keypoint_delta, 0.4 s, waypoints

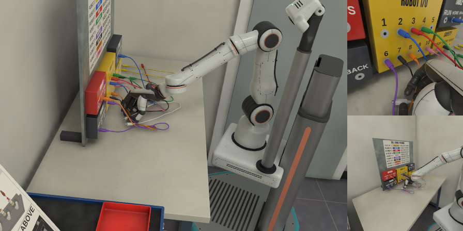R -111 918 1347, -41 87 -28, -58 -1 81, 8, tips 25 46 154, 25 88 157, 9 62 105, -14 57 94, -30 56 85. Base. Camera 918, 6 55 84, 99 -11 0

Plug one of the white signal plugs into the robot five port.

R500499500498499503503500496t499500501i500500500m500500500r500500500l500500500 B500500500
